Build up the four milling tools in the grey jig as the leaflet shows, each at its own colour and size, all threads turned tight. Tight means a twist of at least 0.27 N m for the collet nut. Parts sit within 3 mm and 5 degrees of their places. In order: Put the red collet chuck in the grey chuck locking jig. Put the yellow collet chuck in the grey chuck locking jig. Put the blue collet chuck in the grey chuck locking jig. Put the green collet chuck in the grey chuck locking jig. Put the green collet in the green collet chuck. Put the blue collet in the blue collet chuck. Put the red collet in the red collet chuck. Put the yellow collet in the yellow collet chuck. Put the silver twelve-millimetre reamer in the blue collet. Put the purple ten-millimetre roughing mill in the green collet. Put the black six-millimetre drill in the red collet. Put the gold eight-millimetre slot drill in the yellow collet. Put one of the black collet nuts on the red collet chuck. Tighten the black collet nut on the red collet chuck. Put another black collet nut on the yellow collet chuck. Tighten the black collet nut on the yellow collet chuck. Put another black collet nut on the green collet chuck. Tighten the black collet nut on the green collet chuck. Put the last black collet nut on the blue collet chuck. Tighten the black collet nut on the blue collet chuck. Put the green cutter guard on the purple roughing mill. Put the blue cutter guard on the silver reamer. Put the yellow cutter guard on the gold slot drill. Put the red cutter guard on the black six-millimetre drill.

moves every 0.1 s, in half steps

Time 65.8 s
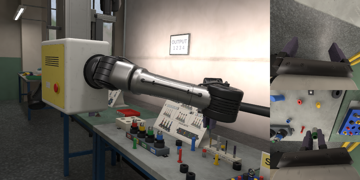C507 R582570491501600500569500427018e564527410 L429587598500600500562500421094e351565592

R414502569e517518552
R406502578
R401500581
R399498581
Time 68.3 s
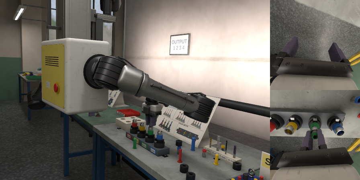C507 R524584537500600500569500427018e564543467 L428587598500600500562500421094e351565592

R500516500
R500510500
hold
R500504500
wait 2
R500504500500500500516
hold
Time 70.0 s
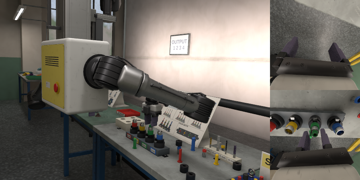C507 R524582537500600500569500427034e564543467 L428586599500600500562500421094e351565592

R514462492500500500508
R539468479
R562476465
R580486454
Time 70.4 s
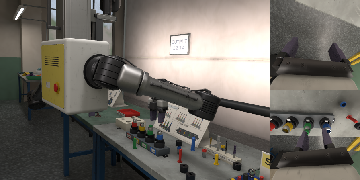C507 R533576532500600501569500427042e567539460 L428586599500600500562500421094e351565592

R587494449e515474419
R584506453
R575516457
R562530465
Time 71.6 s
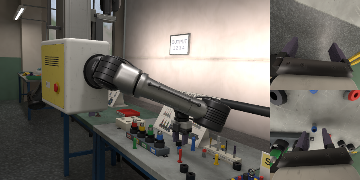C507 R559598517500600500569500427042e566543436 L428586598500600500562500421094e351565592

R500510500
hold
hold
hold
R498508502
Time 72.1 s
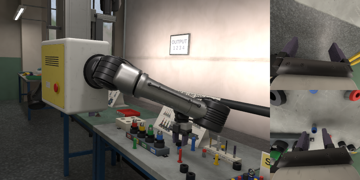C507 R559599517500600500569500427042e566543436 L428586598500600500562500421094e351565592

R498516502
R498526502
R498528502e499506504
R500522502
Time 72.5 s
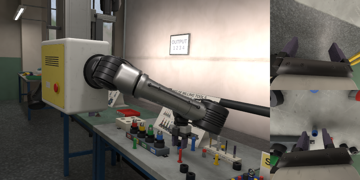C507 R558604517500600500569500427042e566545437 L428587598500600500562500421094e351565592

R502512502
R500506500
hold
hold
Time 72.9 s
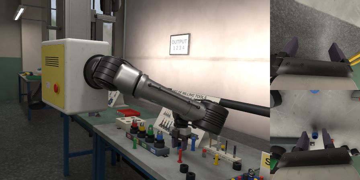C507 R559606517500600500569500427042e566546437 L428586598500600500562500421094e351565592

R500500500502500500468
hold
R500500500500500500500
hold
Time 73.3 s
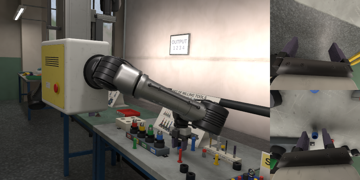C507 R559606517500600500569500427042e566546437 L428587598500600500562500421094e351565592

hold
hold
hold
hold
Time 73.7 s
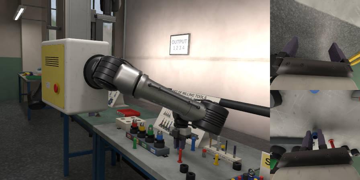C507 R559606517500600500569500427018e566546437 L428586598500600500562500421094e351565592

hold
hold
R500488500
R500470500
R500442500
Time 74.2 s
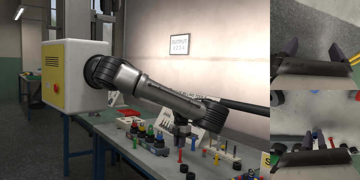C507 R558602517500600500569500427018e566545437 L428586598500600500562500421094e351565592

R498418500
R492400500
R486398501
R477410504e513458508
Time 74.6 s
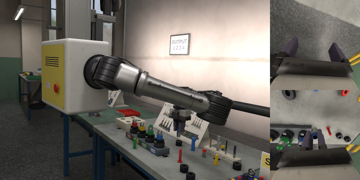C507 R556581518500600501569500427018e568537437 L429587598500600500562500421094e351565592

R471424505
R462444505
R454462506
R440482507
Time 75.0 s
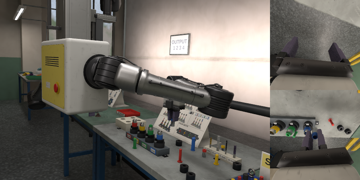C507 R547570519500600500569500427018e570532440 L429587598500600500562500421094e351565592

R429498507
R433512508
R448520507
R469524504
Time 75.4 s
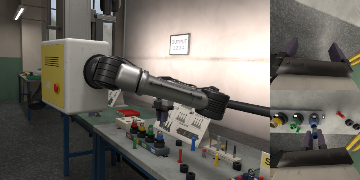C507 R535573520500600500569500427018e570535446 L428586599500600500562500421094e351565592

R486524501
R496516499
R500510500
hold
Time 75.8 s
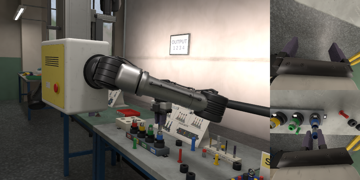C507 R534576520500600500569500427018e569537447 L428586598500600500562500421094e351565592

hold
hold
R502508500
R502518500
R500526500
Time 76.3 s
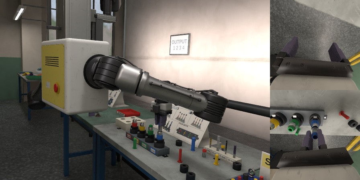C507 R534578520500600500569500427018e569538447 L429586598500600500562500421094e351565592

R500530500
R500528500
R500524500
R500516500
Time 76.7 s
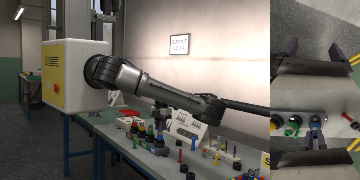C507 R534584520500600500569500427018e568541446 L428586598500600500562500421094e351565592

R500510500
hold
R500504500
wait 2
R500504500500500500517
hold
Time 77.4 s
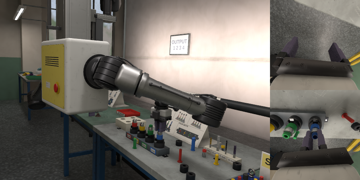C507 R534585520500600500569500427018e567542446 L429587598500600500562500421094e351565592

hold
hold
hold
hold
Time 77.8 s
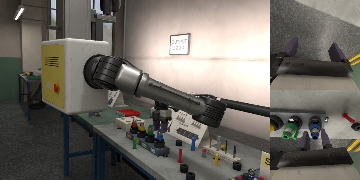C507 R534585520500600500569500427035e567542446 L429586598500600500562500421094e351565592

hold
hold
R500486500
R502472500
R506464499
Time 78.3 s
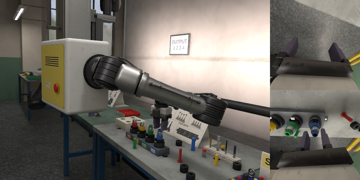C507 R534582520500600500569500427035e568541446 L428586598500600500562500421094e351565592

R517464497500500500508
R542468492
R572476487
R601486482e505470452
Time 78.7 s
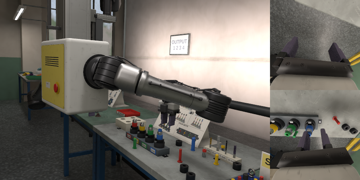C507 R545576518500600500569500427036e569536442 L428586599500600500562500421094e351565592

R615494481e503472452
R615498481e501478460
R607500481
R597508484
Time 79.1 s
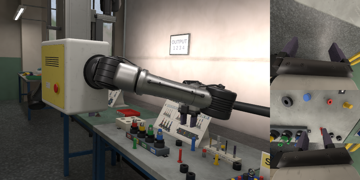C507 R570575514499600500569501427043e569531433 L428587598500600500562500421094e351565592

R584516487
R571530489
R561542491
R546556492
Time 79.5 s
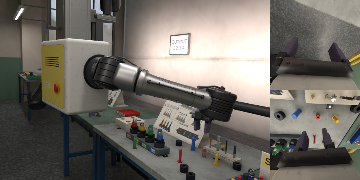C507 R584582512499600500569501427043e569532431 L429586598500600500562500421094e351565592

R534566494
R521568498
R513560498
R504544499
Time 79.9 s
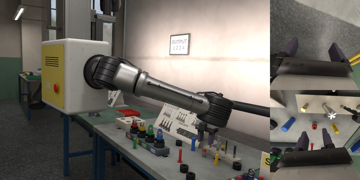C507 R589596511500600500569500427043e568538433 L428586599500600500562500421094e351565592

R502530500
R500518500
R500510500
hold
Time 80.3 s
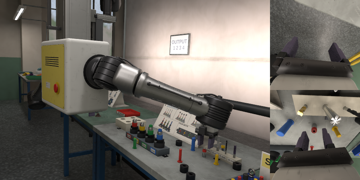C507 R589599511500600500569500427043e567540433 L428586598500600500562500421094e351565592

hold
hold
R500508502e501496504
R497516504
R497524504
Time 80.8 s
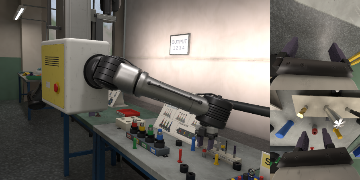C507 R588602512500600500569500427043e567539434 L429586598500600500562500421094e351565592

R498528500
R500522500
R500514500
R500506500
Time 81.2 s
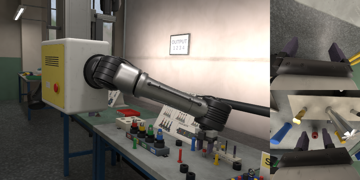C507 R588606511500600500569500427043e567542435 L428587598500600500562500421094e351565592

hold
R500500500
R500500500500500500467
hold
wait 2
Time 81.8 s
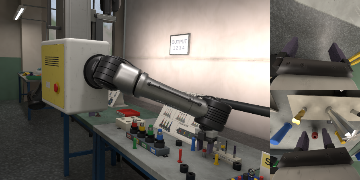C507 R588606511500600500569500427037e567542435 L428586598500600500562500421094e351565592

hold
hold
hold
hold
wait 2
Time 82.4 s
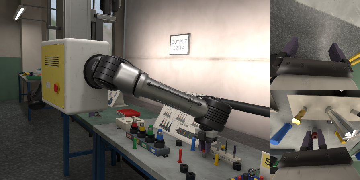C507 R588606511500600500569500427018e567542435 L428586598500600500562500421094e351565592

R500486500
R500470500
R500444502
R495422503
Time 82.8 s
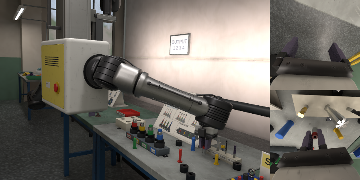C507 R588600512500600500569500427018e567539434 L428586598500600500562500421094e351565592

R490408508
R483408513
R476418518e511462508
R470430521e509470516
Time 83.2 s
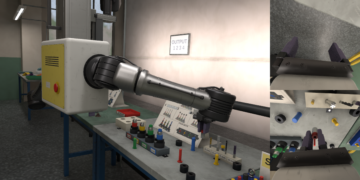C507 R585581514500600500569500427018e569532434 L428587598500600500562500421094e351565592

R462444528e506484521
R453456532e505488527
R446470537
R441482542
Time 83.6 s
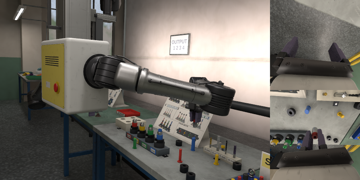C507 R575571521500600500569500427018e571529439 L428586598500600500562500421094e351565592

R427492551
R413496561
R404500569
R399500573e492508588
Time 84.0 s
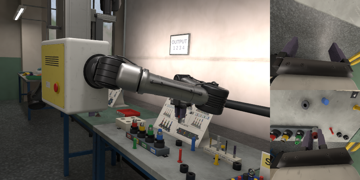C507 R557570533500600500569500427018e570531453 L428587598500600500562500421094e351565592

R397500574
R395500574
R395500574
R395500574
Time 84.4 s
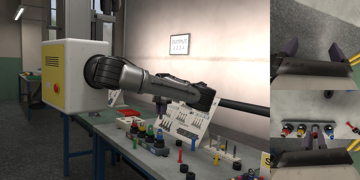C507 R535570549500600500569500427018e565534474 L429586598500600500562500421094e351565592

R397500572
R402502569
R411504563e452502585
R423508555e454500571
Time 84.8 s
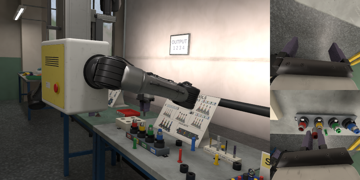C507 R514570564500600500569500427018e555535495 L428586599500600500562500421094e351565592

R439512544
R453518532
R472520519
R486520510
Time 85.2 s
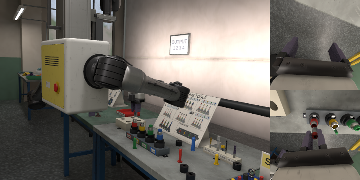C507 R503574572500600500569500427018e548537504 L428587599500600500562500421094e351565592

R497516504
R500510500
hold
hold
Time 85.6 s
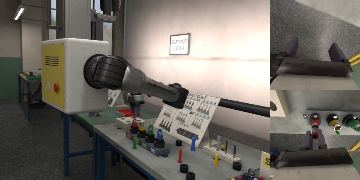C507 R503576572500600500569500427018e548538504 L428586598500600500562500421094e351565592

hold
R500508500
R500518498
R500526498
R500530500
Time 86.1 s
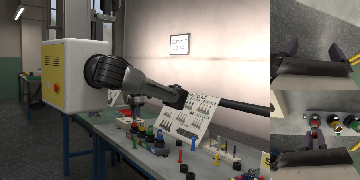C507 R503580572500600500569500427018e547540503 L428587598500600500562500421094e351565592

R500528500
R500524500
R500518500
R500510500
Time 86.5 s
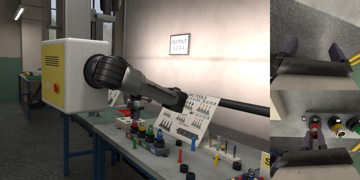C507 R503585572500600500569500427018e547543503 L428587598500600500562500421094e351565592

hold
R500504500
hold
hold
R500504500500500500516
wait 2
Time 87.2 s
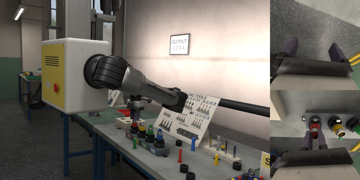C507 R503585572500600500569500427024e546543503 L429587598500600500562500421094e351565592

hold
hold
hold
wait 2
R500486500
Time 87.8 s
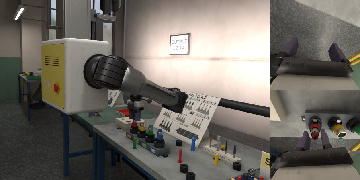C507 R503585572500600500569500427034e546543503 L428586598500600500562500421094e351565592

R502474500
R507464497
R515464495500502500508
R539468485
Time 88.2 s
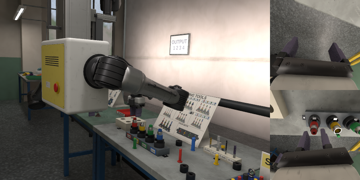C507 R504579571500600500568500427034e548540502 L428586599500600500562500421094e351565592

R566476474500502500500e540478459
R594486463500504500500
R612494456500506500500
R619498453500506500500
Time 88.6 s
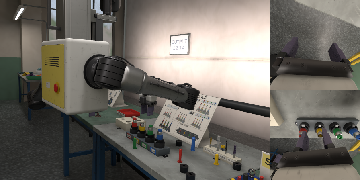C507 R523575564500600501566501425042e558537490 L429586598500600500562500421094e351565592

R617500453498506500500
R618500455498508500500
R618500455500508500500
R619500453500508500500e527480432
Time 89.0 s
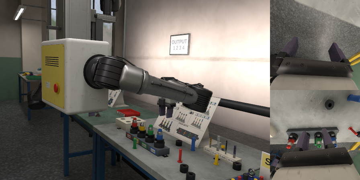C507 R549575554500600500562500422042e565535474 L428586599500600500562500421094e351565592

R617500453500508498500
R619500453500510498500
R619500453500510500500
R619500453500508500500
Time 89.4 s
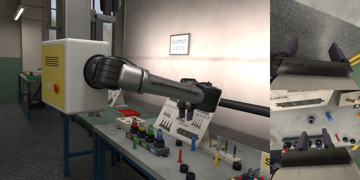C507 R574575544500600500557500418042e569532462 L428586598500600500562500421094e351565592

R616500455500508500500
R608500457498508498500
R599500462500506498500
R587508468500506498500e503488496
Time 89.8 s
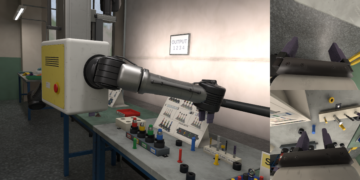C507 R597575534500600500552500415042e570530457 L429586598500600500562500421094e351565592

R579518470500506500500
R568532474
R555544480500504498500
R539556485
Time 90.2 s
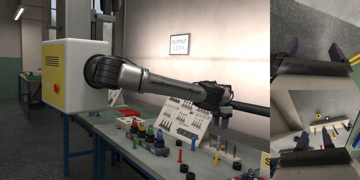C507 R613581528500600500549500413042e570530459 L429587598500600500562500421094e351565592

R530566489500502500500
R520566493500502500500
R511558496
R504544499498502498500
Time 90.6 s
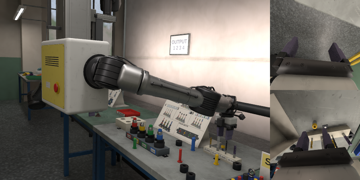C507 R617594526500600500548500412042e568536463 L428586598500600500562500421094e351565592

R500530500
R500516502500500500500
R500510500
hold
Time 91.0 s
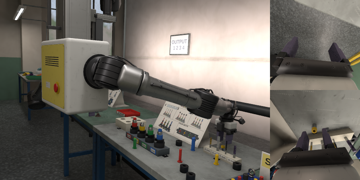C507 R618599526500600500548500412042e567538464 L429586598500600500562500421094e351565592

R500502500
hold
hold
R498508502
R497516504
